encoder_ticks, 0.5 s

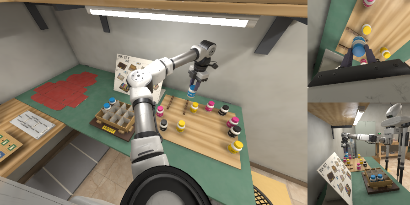R joints -30 99 84 77 83 98 7, 831 -90 205, 0 1 -100, -82 -58 -1, 35. Torso joints 630. Base. Head 14 46. Camera 249 19 623, 68 17 -72, 24 -97 0
1706,3178,3001,2920,2989,3166,2130,35,630,0,0,2048,2205,2569

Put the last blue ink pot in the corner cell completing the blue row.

1488,3164,2966,3090,2977,3179,2174,30,630,0,0,2048,2205,2569
